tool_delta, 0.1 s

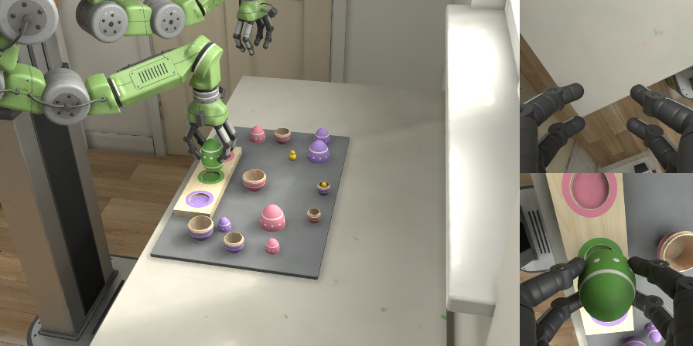R -145 844 1306, 1 100 1, 94 0 -33, 37, tips 19 -26 146, 18 27 146, -18 28 146, -18 -27 145. L -44 790 1806, 0 100 0, -68 0 -74, 43, tips 18 30 147, 18 -29 146, -18 -29 146, -18 29 146. Base. Camera 946, -2 57 82, 100 3 0

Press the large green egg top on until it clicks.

R489493500501499504485t499528488i500459480m500459480r500539481 L500500500500500500501t500500500i500500500m500500500r500500500 B500500500
